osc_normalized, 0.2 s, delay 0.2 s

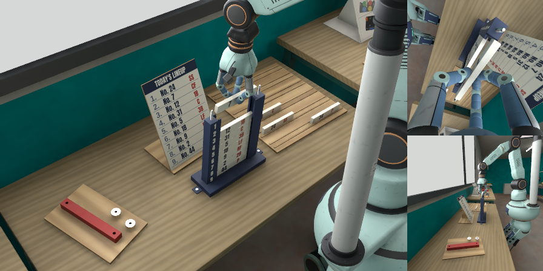R 355 128 287, -1 0 -100, 100 3 -1, 7, tips 0 -16 147, 6 7 144, -7 7 143. Base. Camera -317 796 1036, 55 -47 -69, -62 -78 3

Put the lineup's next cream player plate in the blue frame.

[-0.005, 0.001, -0.078, 0.000, 0.000, 0.000, 1.00, 0.000, 0.000, 0.000, 0.000, 0.000, 0.000, 0.000, 0.000, 0.000, 0.000, 0.000, 0.000]
